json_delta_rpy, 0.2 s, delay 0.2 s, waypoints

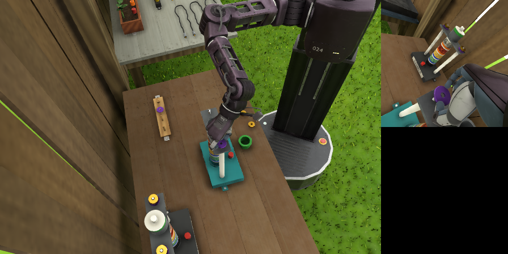R 594 -222 304, 0 0 -100, 92 -38 0, 18, tips 14 18 91, 14 59 92, 5 37 54, -8 33 50, -18 33 45. Base. Camera 1005 -42 1099, -45 -32 -83, -43 90 -10

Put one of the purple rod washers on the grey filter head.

{"arm": {"position": {"x": 0.2, "y": -0.1, "z": -5.2}, "grip": 0.04, "thumb": {"thumb_x": -0.3, "thumb_y": 3.0, "thumb_z": -1.0}, "index": {"index_x": 0.8, "index_y": -5.3, "index_z": -1.6}, "middle": {"middle_x": 0.0, "middle_y": 0.0, "middle_z": -0.1}, "ring": {"ring_x": -0.1, "ring_y": 0.2, "ring_z": -0.1}, "little": {"little_x": 0.4, "little_y": 0.0, "little_z": 0.4}}, "base": {"forward": -0.2, "left": -0.4, "turn_left": 0.0}}
